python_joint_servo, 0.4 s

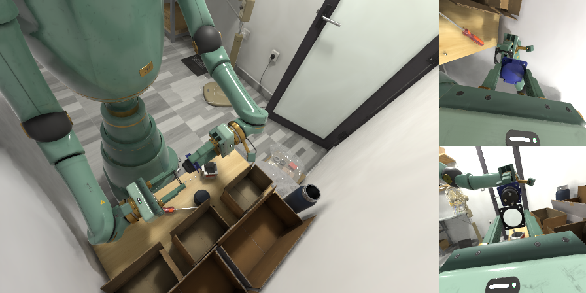R joints 4 4 25 64 144 -117 107, 385 -206 921, 43 88 22, 90 -44 0, 46. L joints 44 -11 -36 40 117 -98 23, 413 -152 971, -41 -85 -34, -15 -30 94, 49. Torso joints 446. Base. Camera 504 -408 1461, -9 57 -82, 88 43 20
right.servo_j([0.066, 0.070, 0.431, 1.119, 2.519, -2.043, 1.860])
right.gripper.move(0.046)
left.servo_j([0.773, -0.196, -0.624, 0.699, 2.043, -1.712, 0.396])
left.gripper.move(0.049)
torso.move(0.446)
base.move(0.000, 0.000, 0.000)

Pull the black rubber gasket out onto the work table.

right.servo_j([-0.011, 0.054, 0.411, 1.336, 2.013, -1.803, 1.880])
right.gripper.move(0.045)
left.servo_j([0.778, -0.158, -0.687, 0.743, 1.994, -1.706, 0.588])
left.gripper.move(0.039)
